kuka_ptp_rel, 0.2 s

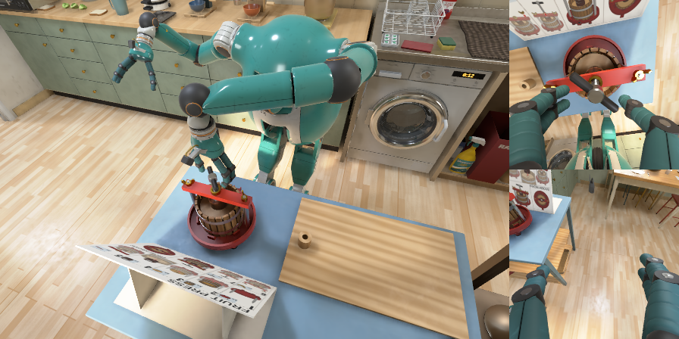R joints -19 49 73 130 -89 87 -110, 286 -516 1064, 75 11 -65, 27 -95 16, 126, tips 0 -75 146, 12 74 147, -12 74 147. L joints 119 34 -90 73 -68 85 -33, 519 -1 1028, 0 0 -100, -9 -100 0, 72, tips 0 45 146, 12 -43 147, -12 -44 147. Torso joints 462. Base. Camera 893 357 1581, -58 -35 -73, -47 88 -5

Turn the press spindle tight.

L: PTP_REL {A1 1.74, A2 1.16, A3 0.98, A4 0.56, A5 0.65, A6 1.41, A7 0.25}
L: GRIP(79.4)
